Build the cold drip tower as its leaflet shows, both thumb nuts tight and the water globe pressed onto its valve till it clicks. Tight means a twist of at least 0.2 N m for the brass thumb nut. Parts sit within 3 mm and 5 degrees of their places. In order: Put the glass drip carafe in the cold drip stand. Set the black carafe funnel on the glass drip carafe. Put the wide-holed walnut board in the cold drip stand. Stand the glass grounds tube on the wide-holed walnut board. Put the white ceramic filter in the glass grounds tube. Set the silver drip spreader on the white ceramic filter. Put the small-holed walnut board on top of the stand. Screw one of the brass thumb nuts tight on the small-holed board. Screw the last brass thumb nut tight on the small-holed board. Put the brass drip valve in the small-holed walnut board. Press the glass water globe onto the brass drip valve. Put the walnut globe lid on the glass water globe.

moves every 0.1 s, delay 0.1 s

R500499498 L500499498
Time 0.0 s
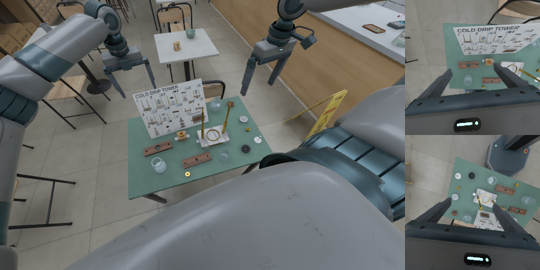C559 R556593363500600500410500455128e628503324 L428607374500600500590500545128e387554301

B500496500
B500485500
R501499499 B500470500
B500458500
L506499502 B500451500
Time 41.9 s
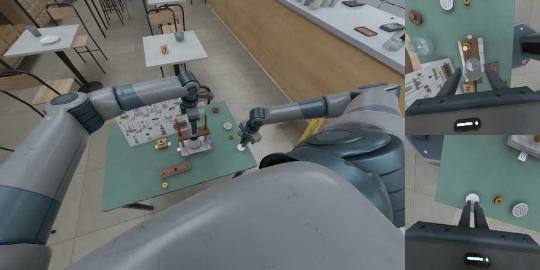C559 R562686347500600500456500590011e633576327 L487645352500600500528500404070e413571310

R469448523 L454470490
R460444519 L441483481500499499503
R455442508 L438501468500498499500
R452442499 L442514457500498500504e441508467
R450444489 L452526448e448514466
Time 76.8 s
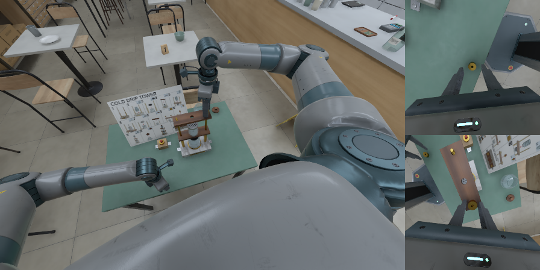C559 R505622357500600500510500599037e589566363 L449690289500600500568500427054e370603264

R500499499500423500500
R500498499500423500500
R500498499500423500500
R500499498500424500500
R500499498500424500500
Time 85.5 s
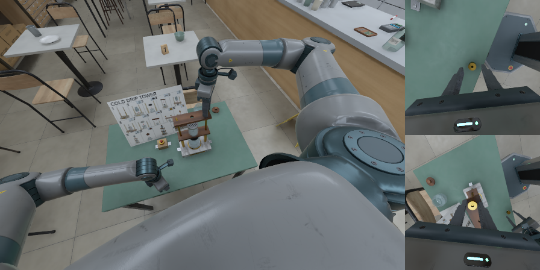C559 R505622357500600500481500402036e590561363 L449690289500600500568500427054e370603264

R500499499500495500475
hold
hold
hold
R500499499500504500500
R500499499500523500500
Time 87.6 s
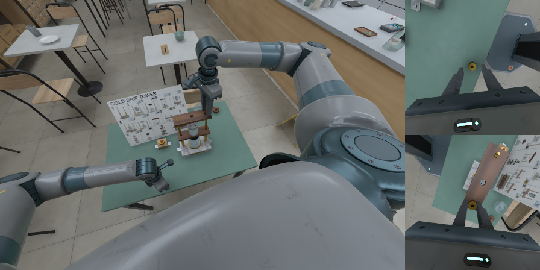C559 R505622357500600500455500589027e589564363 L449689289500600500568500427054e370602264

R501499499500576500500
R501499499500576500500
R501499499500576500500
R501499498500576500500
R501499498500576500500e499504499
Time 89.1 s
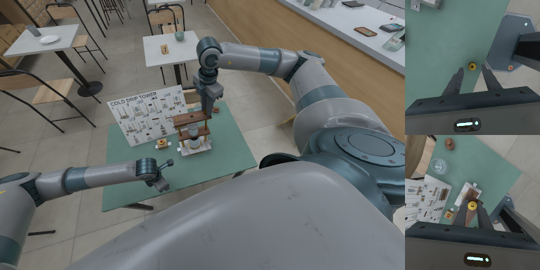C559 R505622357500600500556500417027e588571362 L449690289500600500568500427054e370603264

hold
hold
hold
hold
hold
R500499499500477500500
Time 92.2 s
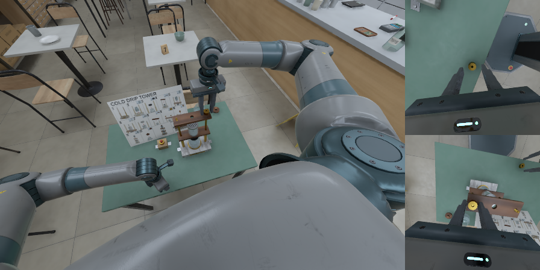C559 R505623357500600500408500461037e589563363 L449690289500600500568500427054e370603264

R500499498501423500500e499495501
R500499498501427500500
R500499498501446500500
hold
hold
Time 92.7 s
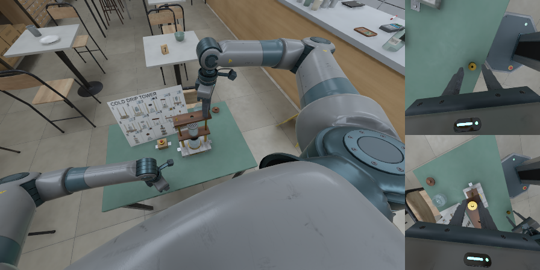C559 R505623357500600500481500402037e589561363 L449690289500600500568500427054e370603264

R500499499500496500475
hold
hold
hold
R500499499500503500500
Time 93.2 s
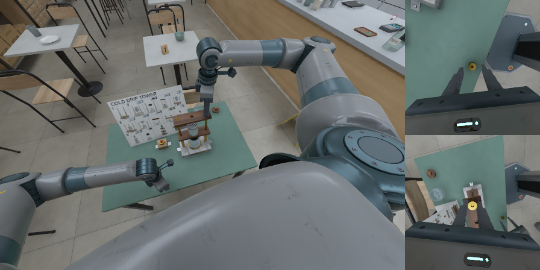C559 R505623357500600500492500400027e590561363 L449690289500600500568500427054e370603264

R500499499500522500500
R500499499500544500500
R500499499500562500500
R500499499500571500500e498503500
R500499499500574500500
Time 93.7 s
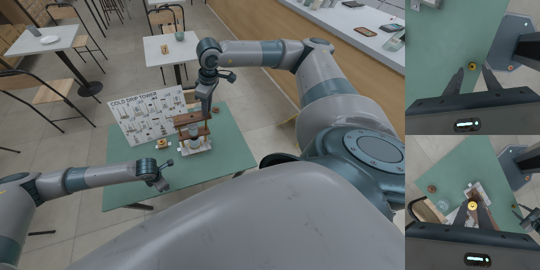C559 R505623357500600500449500414027e589562363 L449690289500600500568500427054e370603264

R500499499500575500500
R500499499500576500500
R500499499500576500500e499504500
R500499499500576500500
R500499499500576500500
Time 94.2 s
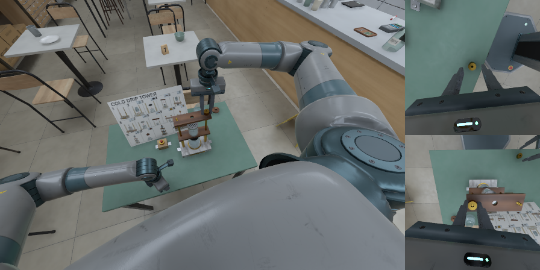C559 R505623357500600500400500498027e589564363 L449690289500600500568500427054e370603264

R500499499500576500500
R500499499500576500500e500504500
R500499499500575500500
R500499499500575500500
R500499499500575500500
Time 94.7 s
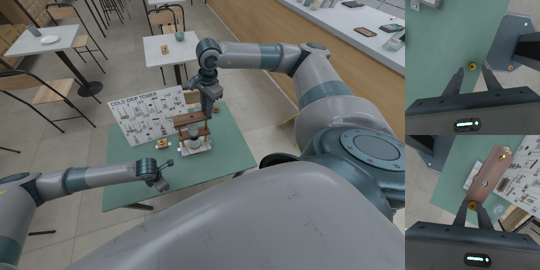C559 R505623357500600500446500584027e589565363 L449690289500600500568500427054e370603264

R501499499500576500500
R501499499500576500500e500503500
R501499499500576500500
R501499499500576500500
R501499498500576500500
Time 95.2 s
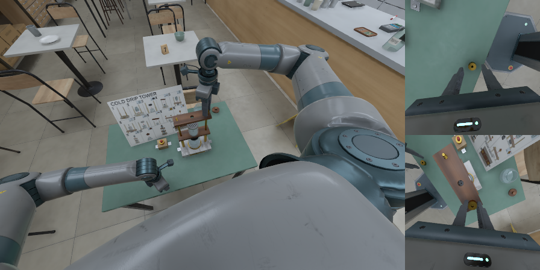C559 R505623357500600500544500590027e589566363 L449690289500600500568500427054e370603264

R500499498500576500500
R500499498500575500500
R500499498500575500500e499503500
R500499498500575500500
R500499498500576500500
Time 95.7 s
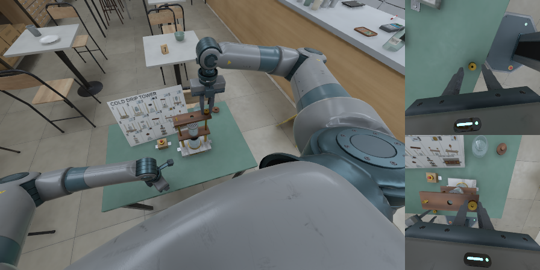C559 R505623357500600500600500510027e588569362 L449690289500600500568500427054e370603264

R500499498500576500500
R500499498500576500500
R500499498500573500500
R500499498500557500500
R500499498500538500510
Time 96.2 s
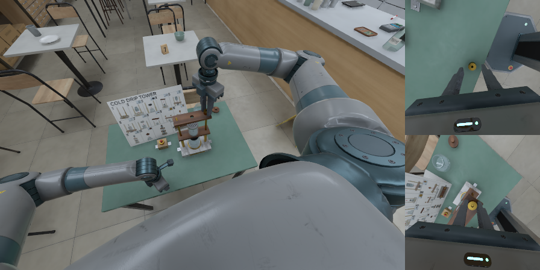C559 R505623357500600500561500421027e588570362 L449690289500600500568500427054e370603264

R500499498500520500500
hold
hold
hold
hold
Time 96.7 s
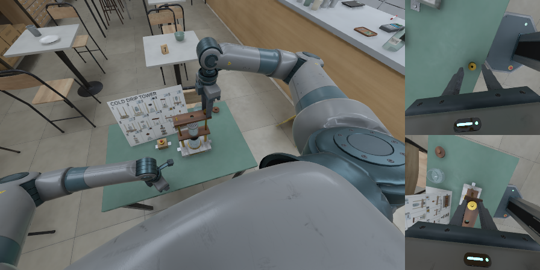C559 R505623357500600500540500408037e588572362 L449690289500600500568500427054e370603264

hold
R500499499500478500500
R500499499500456500500e499494501
R500499499500439500500
R500499499501431500500
R500499499501429500500
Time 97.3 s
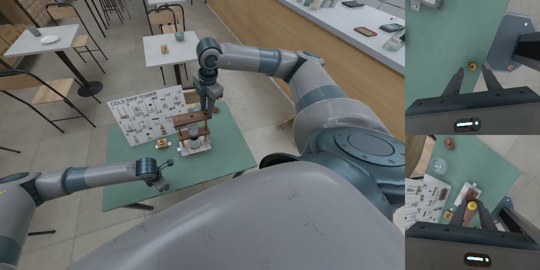C559 R505623357500600500569500428037e588571362 L449690289500600500568500427054e370603264

R500499499500428500500
R500499499500427500500
R500499499500427500500
R500498499500427500500e500492502
R500498498500427500500
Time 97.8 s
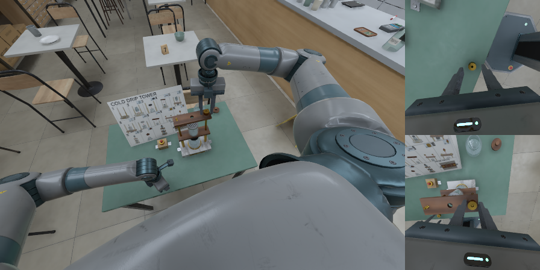C559 R505623357500600500599500516037e588569362 L449690289500600500568500427054e370603264

R500498498500427500500
R499499498500427500500
R499499499500427501500
R500499499500427500500
R500499499500428500500
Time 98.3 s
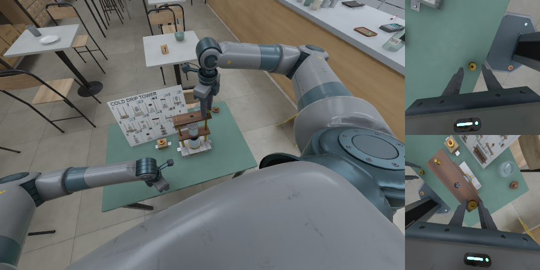C559 R505623357500600500541500591037e589567363 L449690289500600500568500427054e370603264

R500499499500428500500e500494501
R500499499500427500500
R500499499500427500500
R500499498500427500500
R500499498500427500500
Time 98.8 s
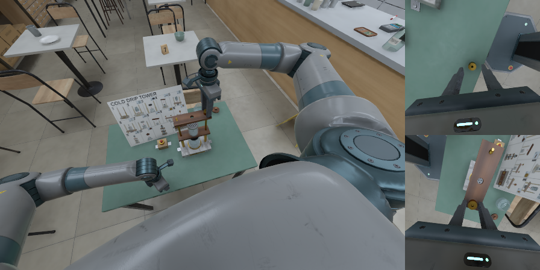C559 R505623357500600500447500585037e589565363 L449690289500600500568500427054e370603264

R500499499500427500500
R500499499500427500500e499494501
R500499499500427500500
R500499499500427500500
R499499499500428500500
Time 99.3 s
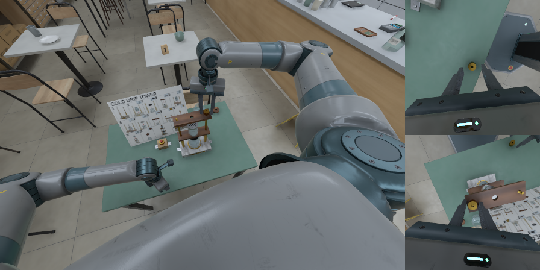C559 R505623357500600500400500502037e589563363 L449690289500600500568500427054e370603264

R499499499500431500500
R499499499500449500500
hold
hold
R500499498501496500474
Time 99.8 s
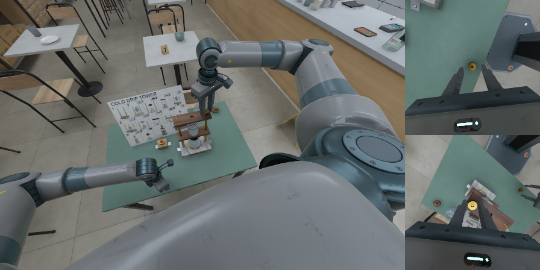C559 R505623357500600499429500430037e589562363 L449690289500600500568500427054e370603264

hold
hold
hold
R500499498500504500500
R500499498500522500500
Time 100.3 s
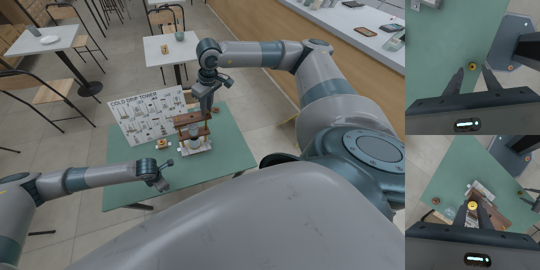C559 R505623357500600500432500427027e589562363 L449690289500600500568500427054e370603264

R500499498500544500500e499499501
R500499498500562500500
R500499498500571500500
R500499498500574500500
R500499498500575500500
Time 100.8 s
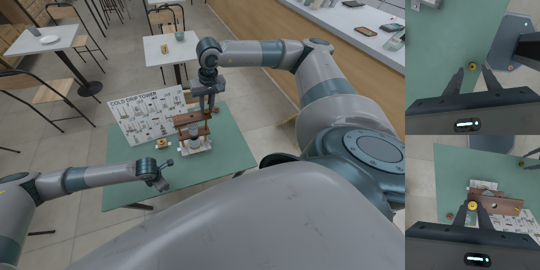C559 R505623357500600500401500484027e589562363 L449689289500600500568500427054e370602264

R500499498500575500500
R500499498500575500500
R500499498500575500500
R500499498500575500500e499503500
R500499498500575500500
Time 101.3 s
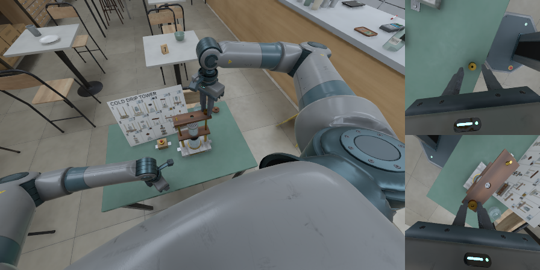C559 R505623357500600500434500575027e589564363 L449689289500600500568500427054e370602264

R500499498500575500500
R500499498500576500500
R500499499500576500500
R500499499500576500500
R500499499500575500500e499503500
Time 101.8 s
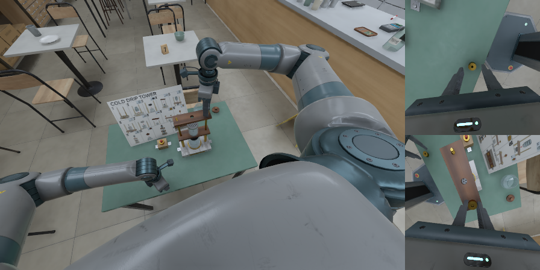C559 R505623357500600500530500596027e589566363 L449690289500600500568500427054e370603264

R500499499500575500500
R500499499500575500500
R500499499500576500500
R500499499500574500500
R500499499500565500500
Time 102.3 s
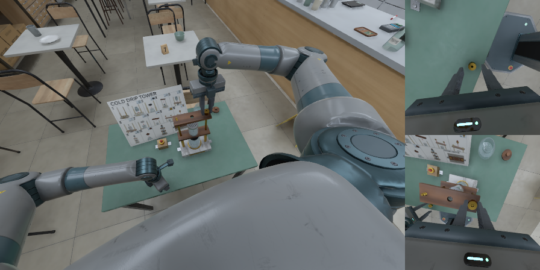C559 R505623357500600500597500525027e589568363 L449690289500600500568500427054e370603264

R500499499500554500500
R500499499500545500500
R500499499500539500500
R500499499500528500500
hold
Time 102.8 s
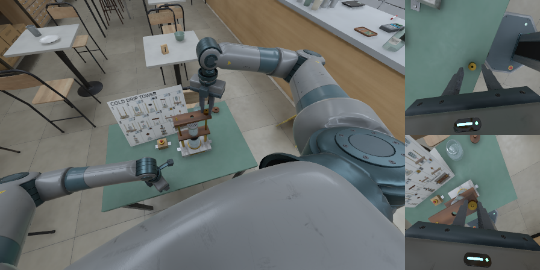C559 R505623357500600500591500458027e588570362 L449690289500600500568500427054e370603264

R500499498500507500500
hold
hold
hold
R500499498500501500514 L500503499
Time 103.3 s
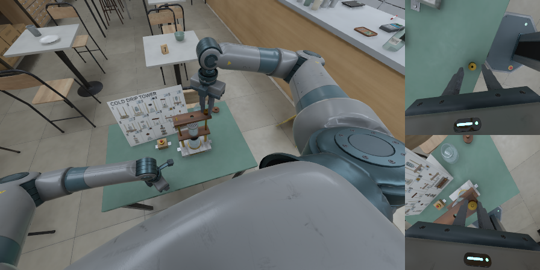C559 R505623357500600500587500450027e588570362 L449690289500600500568500427054e370603264

L500508499
L500516499
L499521499
L499521499
L500517499
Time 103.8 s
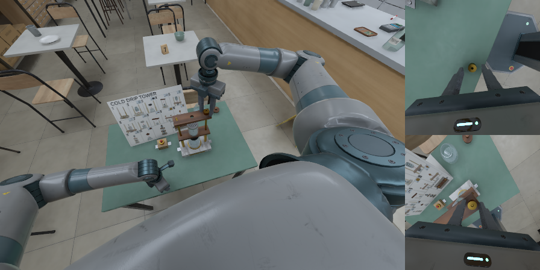C559 R505623357500600500586500449041e588570362 L448695289500600499568499427054e371604264

L500511499
R500499499
hold
L500500500501499500460
L500499500501499500460
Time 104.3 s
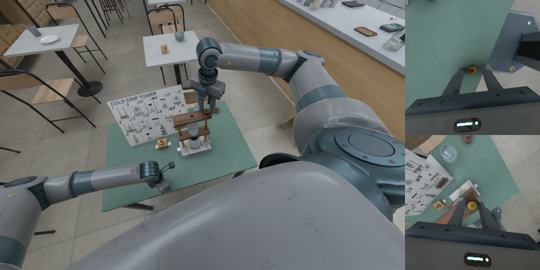C559 R505623357500600500586500449041e588570362 L448698289500600499568500427054e372607262

L500499499500500500468
L500499499500500500500
R500498499 L500498499
R500491499 L500491500
R499482501501499500507e498487504 L501480501e497488507
R498471510501496500500e498473506 L502462507500497500500
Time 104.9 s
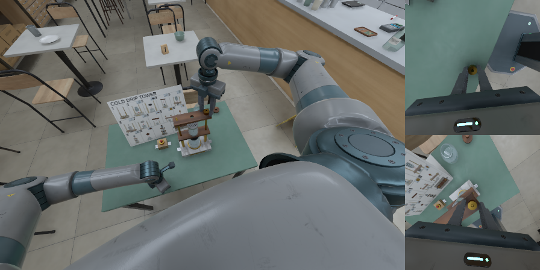C559 R505622357500600499586500449041e588570362 L448698289500600500568500427026e372607262

R495467523500492500512e494466508 L505447513500495500500
R493480540500487500500 L508436520500492500500
R490499553500483500509 L510431525500491500500
R489519559500481500500 L511430529499490500500
R489533560501480500508 L511430531499489500500
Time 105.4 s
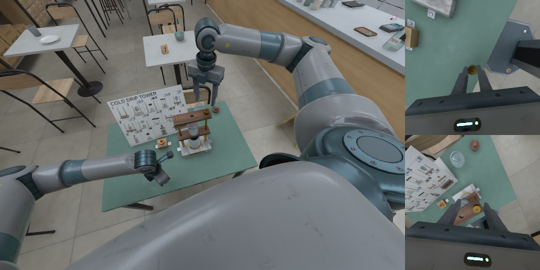C559 R503614368500600500592500460069e587561365 L451678295500600501573500432026e371598270

R490542558501481500500 L512431533499488500500e510461535
R491547556501482500505 L513431534500487500500
R491550553501483500500 L514432536500487500500
R491553550502483500500 L514434537500486500500
R491556547502484500500 L515435539500486500500
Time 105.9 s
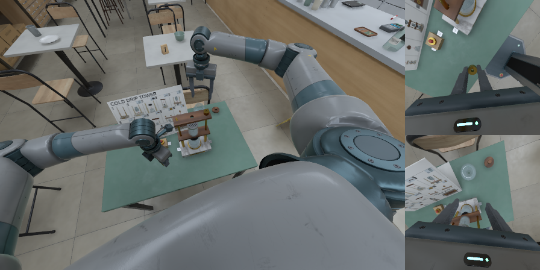C559 R499630391500600498599499484082e580567365 L455652308500600500583500445026e374584283

R492559545502485501500 L515435540500485500500
R492560541502486501500 L516437542500485500500
R494558536502487501500 L517438544500484500500
R495549528502490500500 L518441547501483500500e526458528
R496537519502493500500 L519445550501482500500e527448527
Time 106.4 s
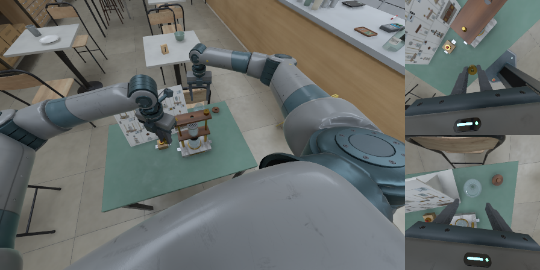C559 R496652408500600499600500504082e569576365 L461627324500600499593500463026e383569295

R497522511 L520454554501480500500e531450526
L521464555501480500500e535463524
L517482545501483500500e532482519
L512496532501488500500e523497512
R499500498 L506504517e512501506
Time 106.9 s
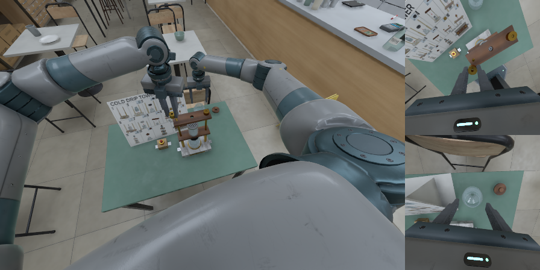C559 R495662414500600500599500510082e564580365 L469611345500600499599500487026e395553305

Le505504502
L500502501
hold
hold
hold
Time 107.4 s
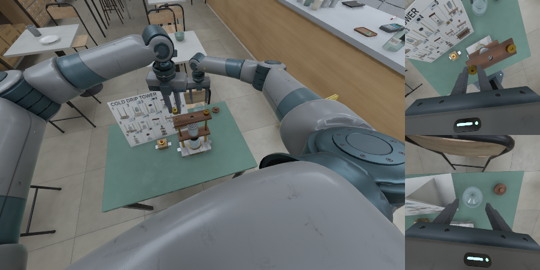C559 R495663413500600500599500510082e564580365 L471613349500600500600500493026e398554306

L499503496
L499507494
L499514491
L499518491
L499519492
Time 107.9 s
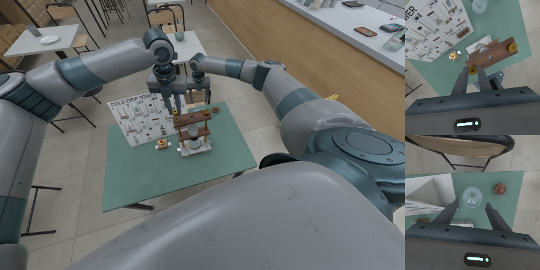C559 R495663413500600500599500510082e564580365 L471615348500600500600500493026e397555306

L499517495
L499514497
L499511498500504500500
L499507499500522500500
L499504499500543500500
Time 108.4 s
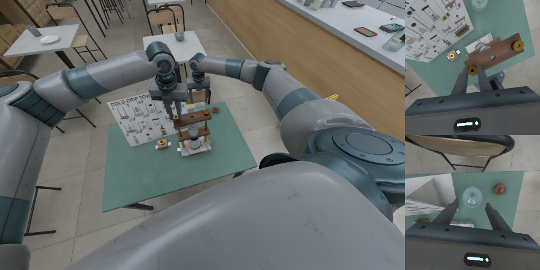C559 R495663413500600500599500510082e564580365 L470622347500600500600500492026e397560305

L500501498500560499500
L500500498500569499500e498494500
L500500498500572500500
L500500498500573500500
L500500498500573500500
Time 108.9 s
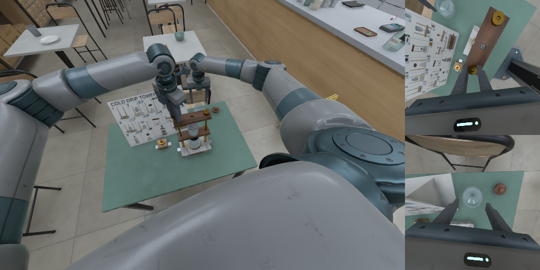C559 R495663413500600500599500510082e564580365 L470622347500600500569500428026e396558305

L500500498500573500500
L500500498500574500500
L500500498500574500500e499494500
L500500498500574500500
L500500498500574500500
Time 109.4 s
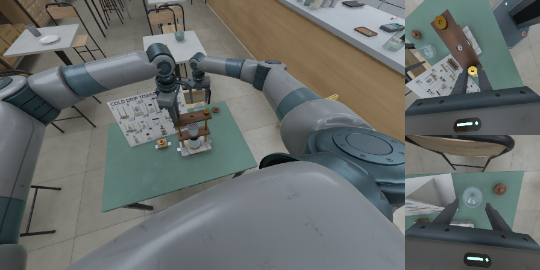C559 R495662413500600500599500510082e564580365 L470622347500600500477500403026e396556305

L500500498500574500500
L500500498500573500500
L500500498500573500500
L500500498500573500500
L500500498500574500500e500496500
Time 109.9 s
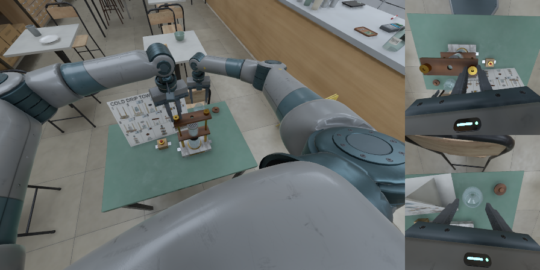C559 R495662413500600500599500510082e564580365 L470622347500600500406500466026e396554305

L500500498500574500500
L500500498500574500500
L500500498500570500500
L500500498500552500500
hold
